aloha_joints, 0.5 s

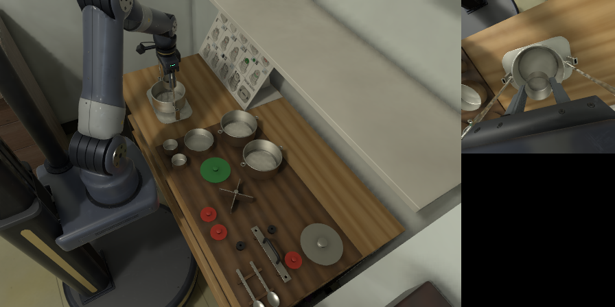R joints -44 36 89 1 55 47, 381 315 120, -1 1 -100, 6 100 1, 49. Torso joints 453. Base. Camera 69 -564 907, 35 48 -80, 86 -51 7
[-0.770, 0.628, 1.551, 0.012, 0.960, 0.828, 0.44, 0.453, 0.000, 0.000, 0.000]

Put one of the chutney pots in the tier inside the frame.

[-0.738, 0.685, 1.511, 0.010, 0.935, 0.822, 0.35, 0.453, 0.000, 0.000, 0.000]
